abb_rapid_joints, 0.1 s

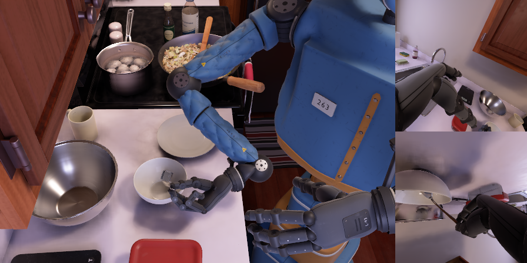R joints 67 27 -112 110 -16 -111 -27, 495 -211 130, 66 -67 35, 64 25 -73, 0, tips 17 40 123, 24 53 124, 6 53 124, -14 43 56. L joints 52 21 -16 113 59 -78 66, 529 76 406, 2 -87 -49, -100 2 -9, 96, tips 17 13 122, 29 -106 124, 6 -107 125, -18 -107 121. Torso joints 476. Camera 864 223 909, -51 -49 -71, -70 72 0
T_ROB_R: MoveAbsJ [66.9,26.6,-111.5,110.0,-15.5,-111.4,-27.2], vmax, fine, tool0;
T_ROB_R: g_MoveTo 0.0;
T_ROB_R: Set_thumb [16.7,39.9,123.3];
T_ROB_R: Set_index [24.1,53.2,124.0];
T_ROB_R: Set_middle [5.6,52.8,124.4];
T_ROB_R: Set_ring [-13.5,42.5,56.1];
T_ROB_L: MoveAbsJ [52.0,21.3,-15.9,113.0,59.0,-78.2,65.7], vmax, fine, tool0;
T_ROB_L: g_MoveTo 96.0;
T_ROB_L: Set_thumb [16.8,12.6,122.0];
T_ROB_L: Set_index [29.1,-105.9,123.5];
T_ROB_L: Set_middle [5.6,-106.9,124.6];
T_ROB_L: Set_ring [-18.0,-107.0,121.0];
Set_torso [475.7];

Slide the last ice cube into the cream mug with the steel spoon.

T_ROB_R: MoveAbsJ [67.2,26.6,-113.5,110.6,-16.4,-111.8,-29.1], vmax, fine, tool0;
T_ROB_R: Set_thumb [20.6,62.0,113.4];
T_ROB_R: Set_index [22.2,36.0,115.4];
T_ROB_R: Set_middle [5.6,45.9,120.9];
T_ROB_R: Set_ring [-13.4,42.2,56.4];
